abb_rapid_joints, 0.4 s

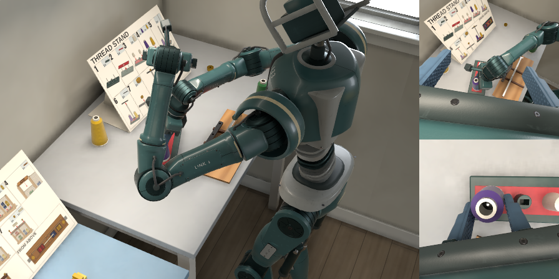R joints 60 -3 -77 81 -136 80 37, 456 147 102, 29 24 -93, 67 -74 2, 44. L joints 63 54 -6 127 -77 93 3, 370 191 486, 47 -67 -57, -86 -49 -14, 110. Torso joints 479. Base. Camera -412 1210 1404, 39 -61 -69, -84 -55 1
T_ROB_R: MoveAbsJ [60.1,-3.1,-77.4,81.0,-135.9,80.4,36.7], vmax, fine, tool0;
T_ROB_R: g_MoveTo 44.4;
T_ROB_L: MoveAbsJ [62.8,54.5,-6.5,126.7,-76.7,93.4,2.6], vmax, fine, tool0;
T_ROB_L: g_MoveTo 110.0;
Set_torso [479.5];
Set_base [0.0,0.0,0.0];

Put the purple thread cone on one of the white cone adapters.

T_ROB_R: MoveAbsJ [60.1,-3.1,-77.6,81.1,-136.1,80.5,36.9], vmax, fine, tool0;
T_ROB_R: g_MoveTo 67.4;
